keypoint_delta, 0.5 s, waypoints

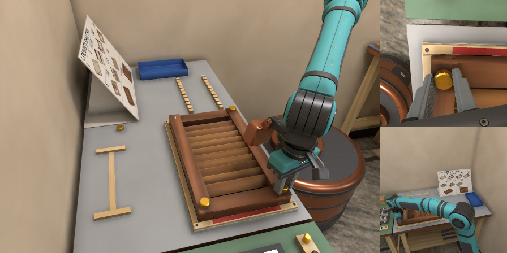R 244 540 446, 0 100 0, -88 0 -48, 25. Camera 607, 1 62 78, 100 -2 0

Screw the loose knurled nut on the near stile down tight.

R500500500480501485520501518
